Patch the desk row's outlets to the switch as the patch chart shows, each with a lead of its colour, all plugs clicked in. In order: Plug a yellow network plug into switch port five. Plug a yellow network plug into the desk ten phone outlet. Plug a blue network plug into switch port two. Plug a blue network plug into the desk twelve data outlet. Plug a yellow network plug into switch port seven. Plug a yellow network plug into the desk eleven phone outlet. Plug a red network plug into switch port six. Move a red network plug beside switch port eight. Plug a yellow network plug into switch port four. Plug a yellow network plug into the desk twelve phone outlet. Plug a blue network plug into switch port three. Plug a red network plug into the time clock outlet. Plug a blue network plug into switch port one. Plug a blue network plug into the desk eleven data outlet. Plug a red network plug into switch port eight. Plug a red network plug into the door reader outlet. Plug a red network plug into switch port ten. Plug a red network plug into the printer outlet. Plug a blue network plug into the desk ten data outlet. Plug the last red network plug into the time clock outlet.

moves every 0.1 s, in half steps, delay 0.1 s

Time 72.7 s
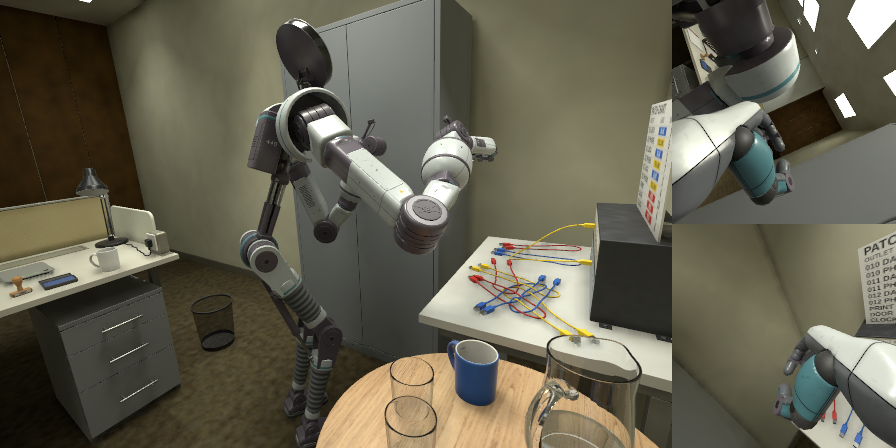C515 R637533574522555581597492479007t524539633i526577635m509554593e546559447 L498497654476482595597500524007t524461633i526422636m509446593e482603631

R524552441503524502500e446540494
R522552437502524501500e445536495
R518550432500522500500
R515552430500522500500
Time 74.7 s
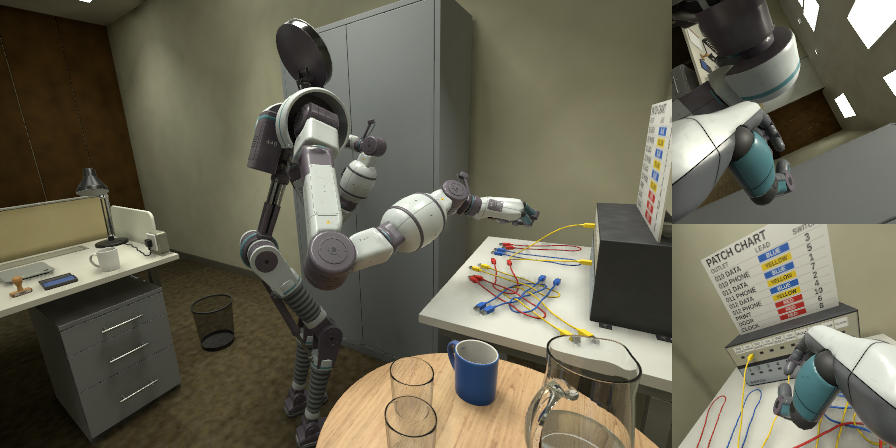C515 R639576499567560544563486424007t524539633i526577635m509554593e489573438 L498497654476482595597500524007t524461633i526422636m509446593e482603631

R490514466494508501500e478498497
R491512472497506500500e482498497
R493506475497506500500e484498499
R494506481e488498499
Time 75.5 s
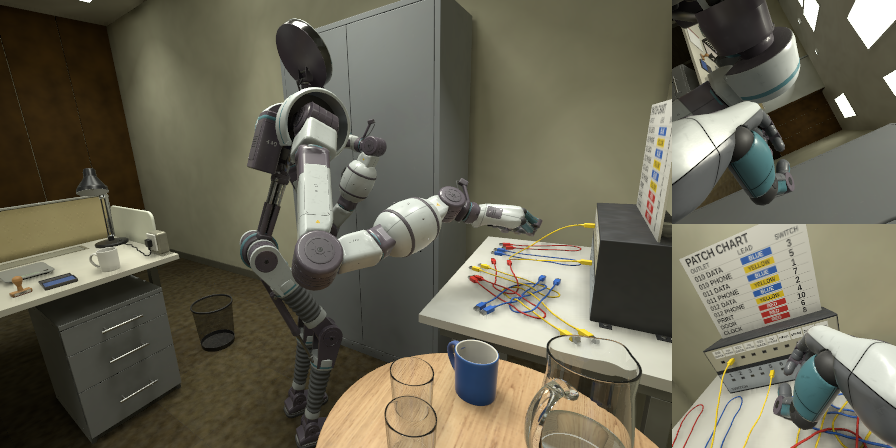C515 R636579490570561538558483421007t524539633i526577635m509554593e483572437 L498497654476482595597500524007t524461633i526422636m509446593e482603631

R500504503
R500520503499502502500
R502540501
R500564500e482524522
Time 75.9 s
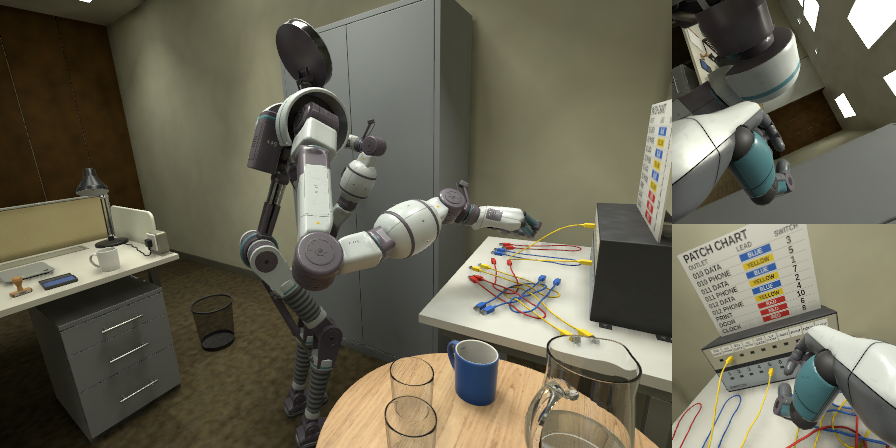C515 R636584491569562537558483420007t524539633i526577635m509554593e483574439 L498497654476482595597500524007t524461633i526422636m509446593e482603631

R500578500e476526527
R500576500e479526530
R500562500e483524527
R497550500e485520521
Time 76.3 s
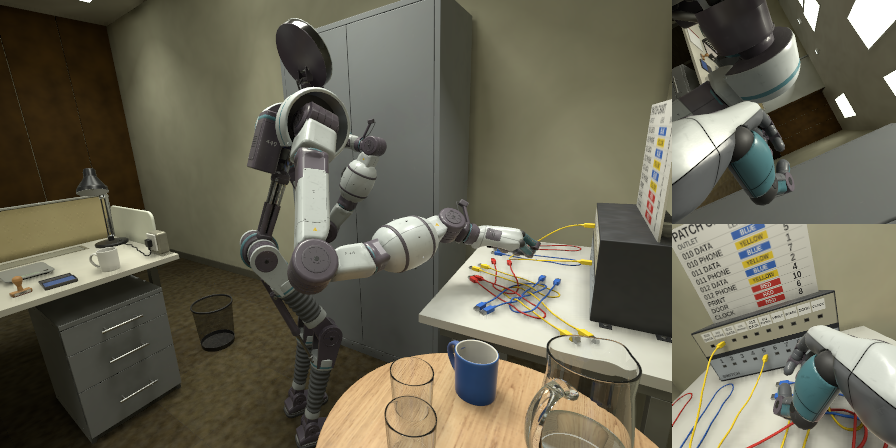C515 R636600491569562537558483420007t524539633i526577635m509554593e479580445 L498497654476482595597500524007t524461633i526422636m509446593e482603631

R498534499e490514515
R500518500e495506507
hold
hold
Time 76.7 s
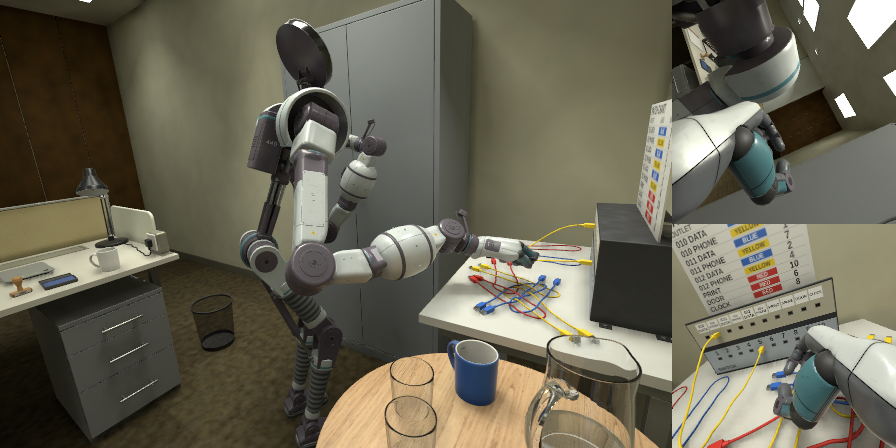C515 R636604491569562537558483420007t524539633i526577635m509554593e478582447 L498497654476482595597500524007t524461633i526422636m509446593e482603631

hold
R518502495
R540504491
R558514490500498500500
R562528487e553502505
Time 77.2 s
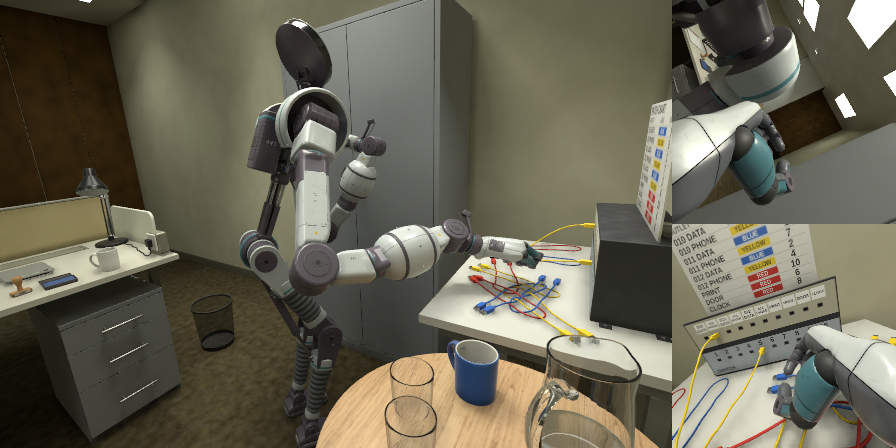C515 R642605490569562537558483420007t524539633i526577635m509554593e484582447 L498497654476482595597499524007t524461633i526422636m509446593e482604631

R548538490e539508510
R531544495e520514517
R512542496501500498500e506516519
R503528500e499512516
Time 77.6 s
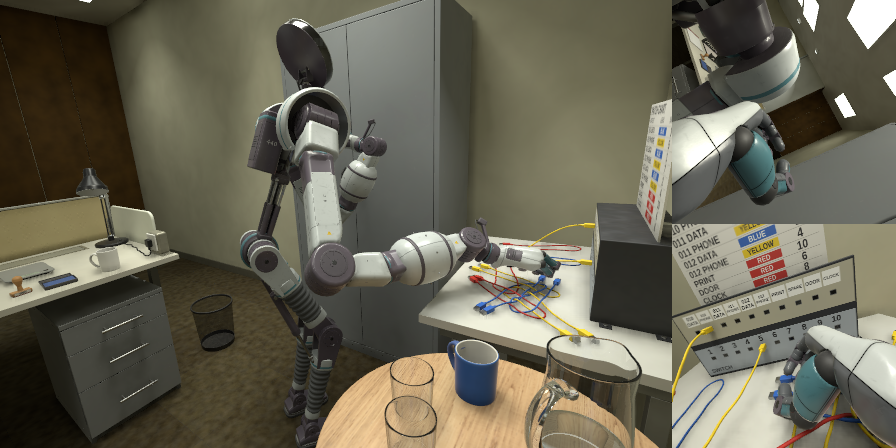C515 R651614488569562538559483421007t524539633i526577635m509554593e490584450 L499497654476482596597500524007t524461633i526422636m509446593e482604631

R500516500e498508510
Re499502504
R500502500
hold
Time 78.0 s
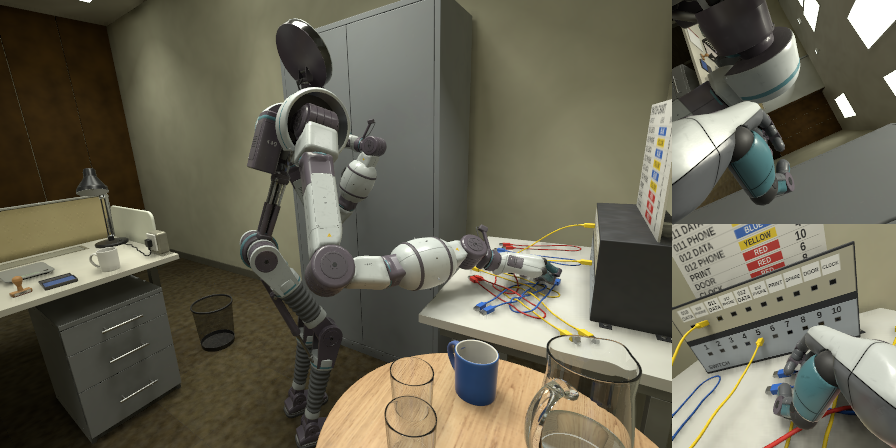C515 R651617488569561538559483421007t524539633i526577635m509554593e490585451 L498497654476482595597500524007t524461633i526422636m509446593e482603631

hold
hold
R509502509
R517504514499500502500
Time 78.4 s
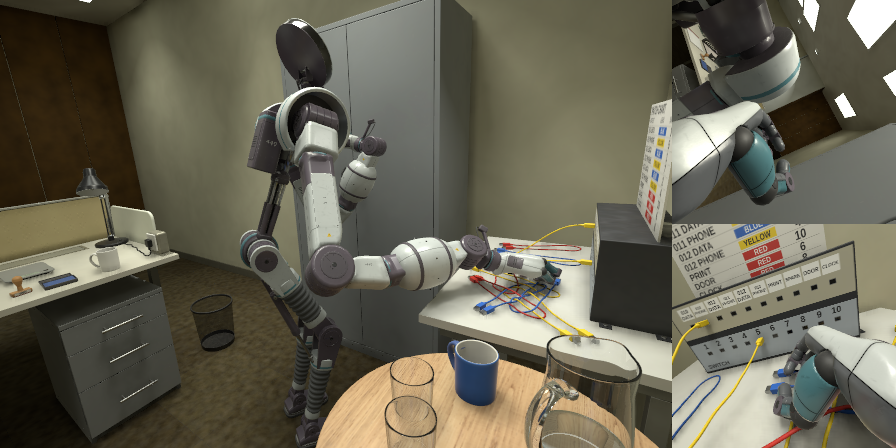C515 R651617488569561538559483421007t524539633i526577635m509554593e490586452 L498497654476482595597500524007t524461633i526422636m509446593e481603631

R517508514
R512510511t500503500i500498500
R505510506t500506500i501495500
R500508503
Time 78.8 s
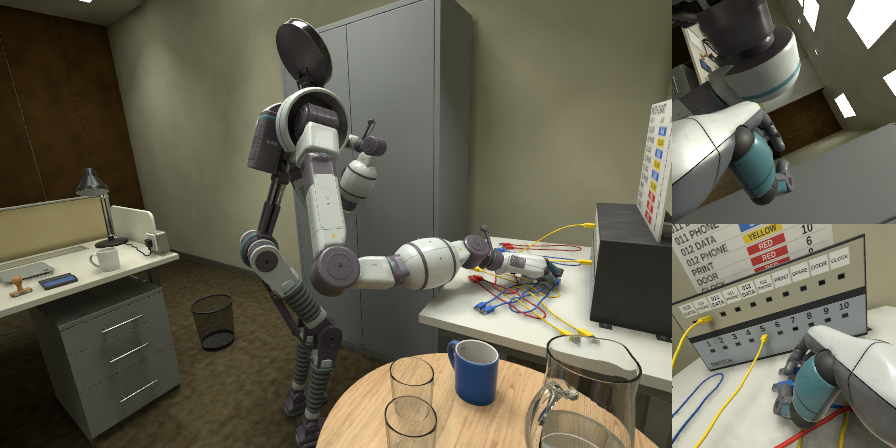C515 R655619491569562538559483421005t524540633i526576635m509554593e493587454 L499497654476482595597500524007t524461633i526422636m509446593e482603631

Ri501495500
Rt500498500i500499500
R497502498t500506497i501492496m500500498
R491500496t501514493i502486492m500499496
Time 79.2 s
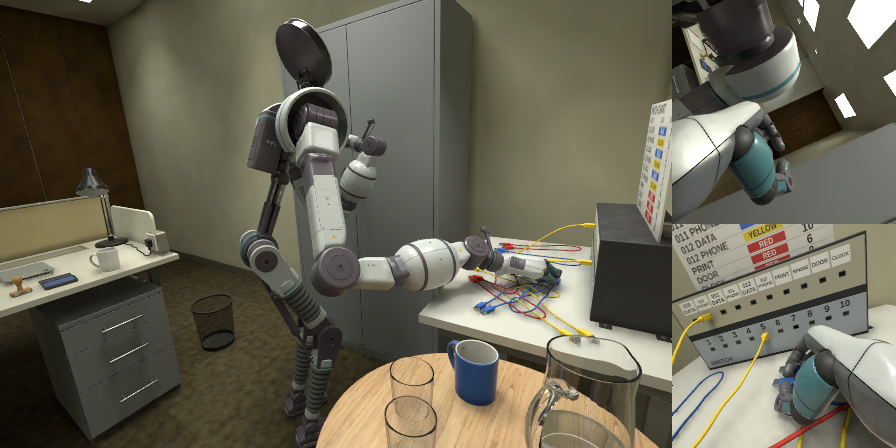C515 R655619491569562538559483421001t525543633i527573636m509554593e493587455 L498497654476482595597500524007t524461633i526422636m509446593e481603631

R483498496t502520490i504481489
R482498495m500500497
R486498495t502514492i503487492m500500499
Rt502504497i501497497m500500503
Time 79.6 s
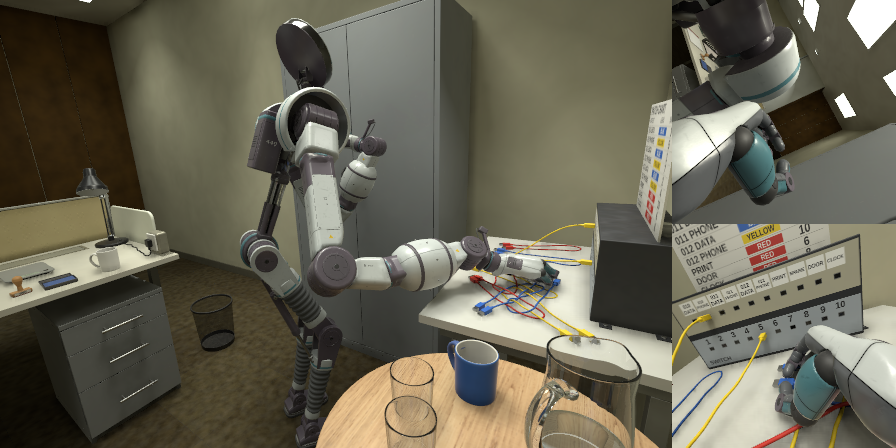C515 R651619490569562538559483421000t523543634i527572636m509554588e490587454 L498497654476482595597500524007t524461633i526422636m509446593e481603631

R500500497t501497499i499505499m500500503
Rt501495500i499506500m500501504
Ri499506501
Ri500502501
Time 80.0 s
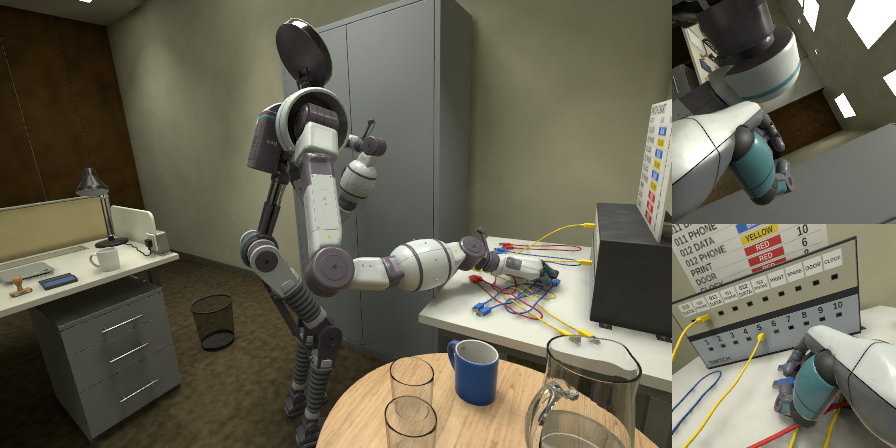C515 R651619490569562538559483421005t524540633i526577635m509554592e490587454 L498497654476482595597500524007t524461633i526422636m509446593e481603631

hold
hold
Rt500501500
R500502497505500503500m499500501
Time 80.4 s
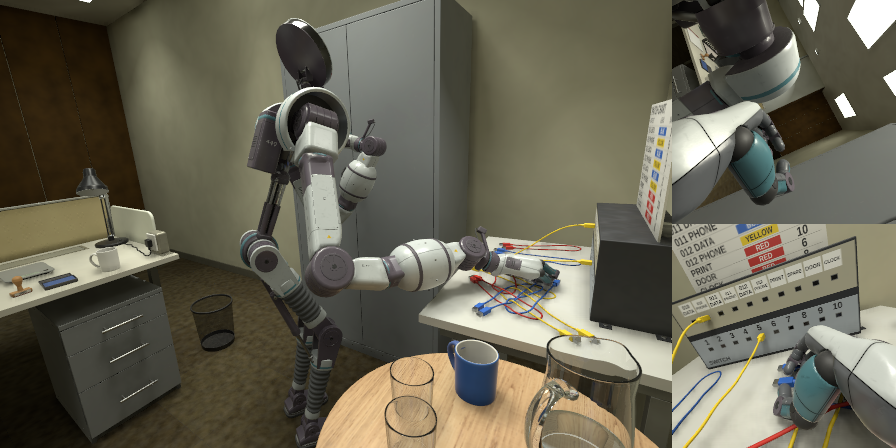C515 R651619490569562538559483421008t524538633i526578636m509555593e490587454 L498497654476482595597500524007t524461633i526422636m509446593e481603631

R501508491515504513500e518478471
R504510491517504514500
R503510495509502509500
R501510498
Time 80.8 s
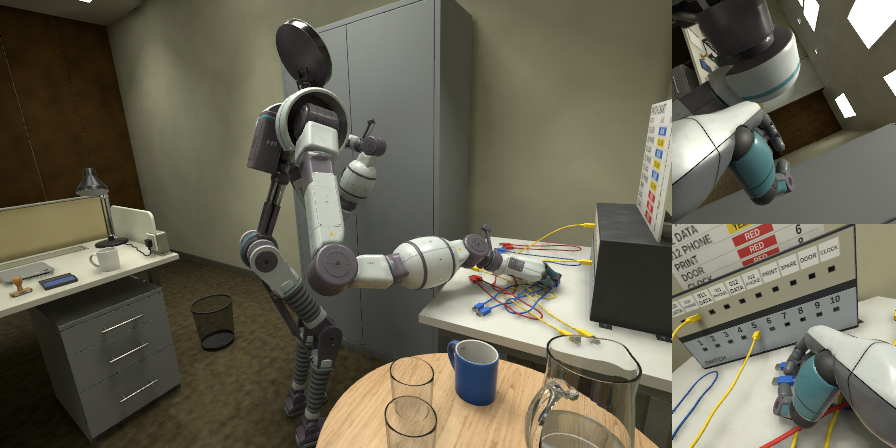C515 R651620489566563542558494419007t524539633i527577635m508554593e493584449 L498497654476482595597499524007t524461633i526422636m509446593e482603631

hold
Rt500503500i500497500m501500500
Rt500504500i500495500
Rt500504500
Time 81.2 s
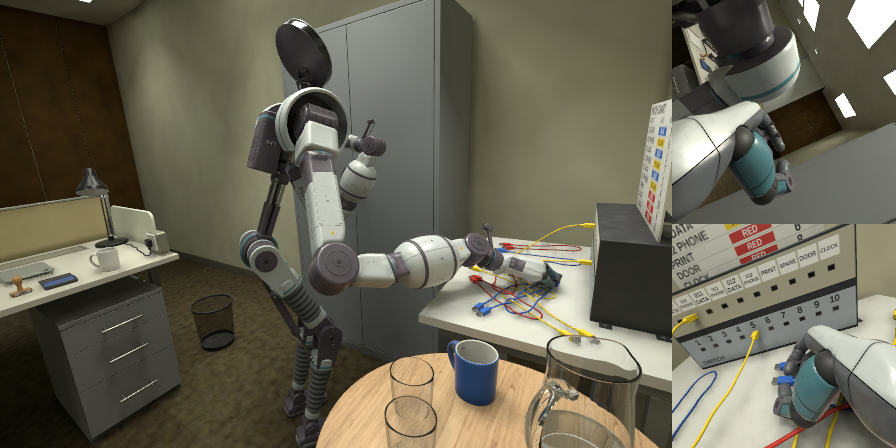C515 R651620489565563541558494419005t524540633i527576635m508554593e493584449 L498497654476482596597500524007t524461633i526422636m509446593e482604631

Rt500503500i500495500
Rt500503500i500501500
R500512503t500503500
Rt500502498i500496498m500500499
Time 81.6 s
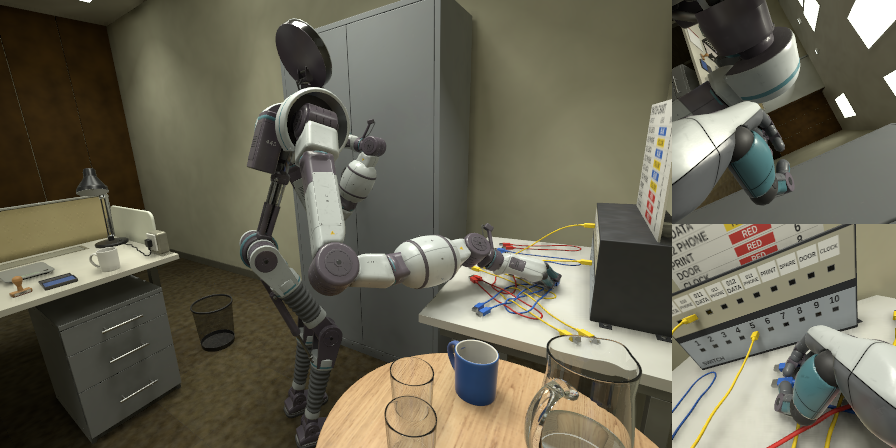C515 R651620488565563541558494419000t524544634i527575635m509554593e493584449 L498497654476482595597499524007t524461633i526422636m509446593e482604631

Rt501509495i502487495m500500497
Rt502515491i503481491m500499496
Rt502518490i503481490m500500496
Ri503481489m500500496
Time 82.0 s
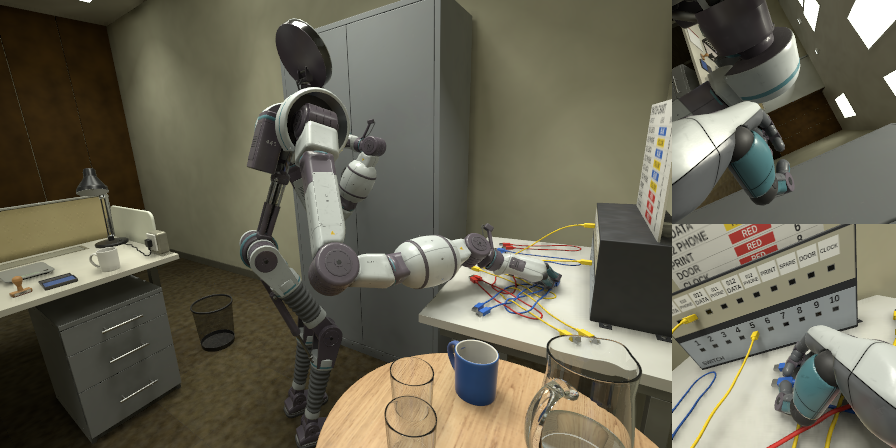C515 R651620488565563541558494419000t525544633i527573635m509554590e493584449 L498497654476482595597499524007t524461633i526422636m509446593e482604631

Rt502519489m500500496
Rt502519490i500481489m500500496
Rm500500496
hold
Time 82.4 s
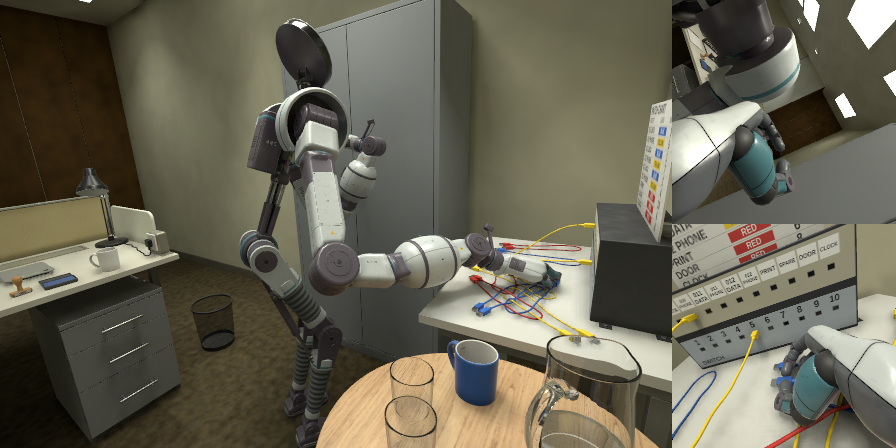C515 R651620488565563542558494419000t525544633i529573636m509554585e493583449 L498497654476482595597499524007t524461633i526422636m509446593e482604631

Rm500500496
hold
R499508504
R500502510502504501500m500501498
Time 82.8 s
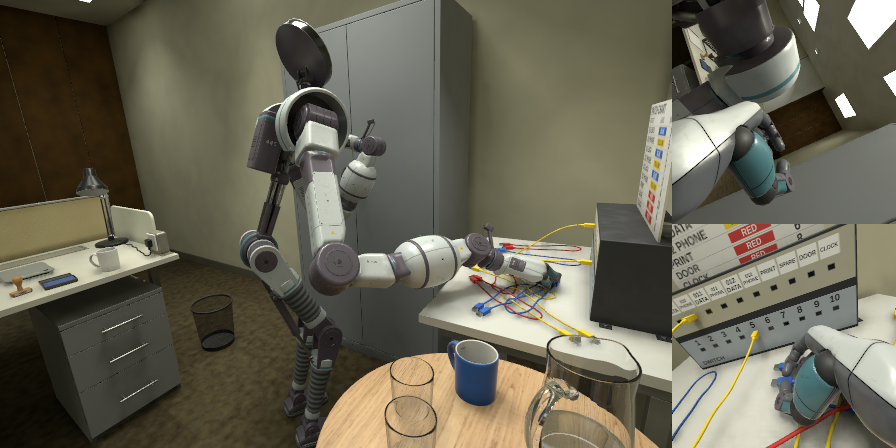C515 R651620488565563542558494419000t525544633i529573636m509554580e493583449 L498497654476482595597499524007t524461633i526422636m509446593e482604631

R500500517
R498500523500502500500
R497504522
R497508518
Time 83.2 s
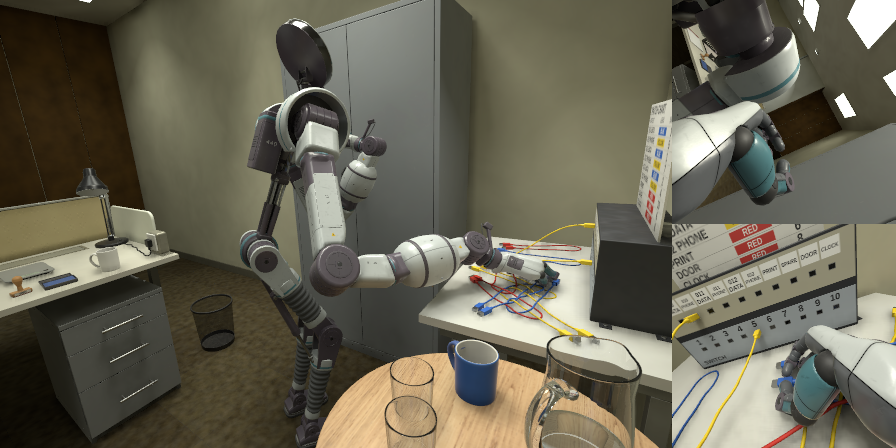C515 R651619492566563541556495417000t524544633i529573636m509555579e493586453 L498497654476482595597500524007t524461633i526422636m509446593e482604631

R498510510t502510495i501489495
Rt500499500i500499500
R499510502i500501500
hold
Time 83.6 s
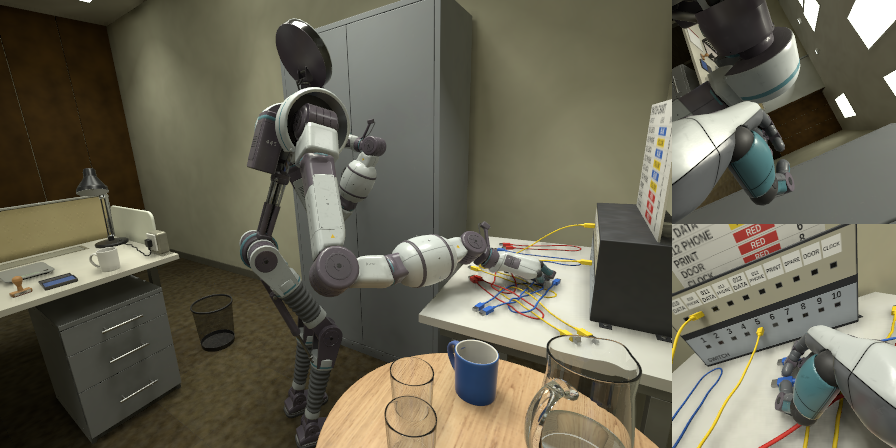C515 R651620493566563541556495417000t524544633i529573636m509555579e493587454 L498497654476482595597499524007t524461633i526422636m509446593e482604631

Rt500498500i500501500
Rt500498500i500501500
Rt500495500i500504500
Rt500495500i500505499
